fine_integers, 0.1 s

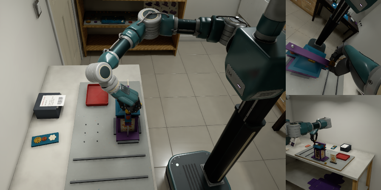R 511 -27 235, 1 0 -100, -97 23 -1, 17, tips 16 30 124, 24 61 125, 6 64 125, -10 42 56, -22 41 51. Base. Camera 609 552 916, -18 -68 -71, -98 20 6
51147,-2664,23511,-19504,24576,-116,1705,1556,2999,12396,2396,6053,12466,569,6356,12506,-1050,4237,5627,-2184,4139,5123,0,0,0

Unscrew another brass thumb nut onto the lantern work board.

51253,-2408,23571,-24059,20233,-163,233,1366,4583,11892,2253,5314,12219,559,5400,12134,-1071,4263,5590,-2110,4049,5201,-2,9,5
